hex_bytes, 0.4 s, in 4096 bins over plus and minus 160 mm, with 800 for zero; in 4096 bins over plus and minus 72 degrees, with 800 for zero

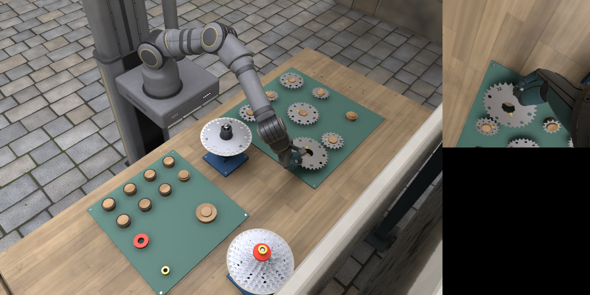R 260 839 664, 83 41 38, -37 91 -17, 0, tips 17 53 95, 16 59 106, 3 59 105. Base. Camera 892, 1 77 64, 100 -1 0

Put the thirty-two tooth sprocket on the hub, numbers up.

80273079887D8057FAFE1800800800800800800800800800800800800
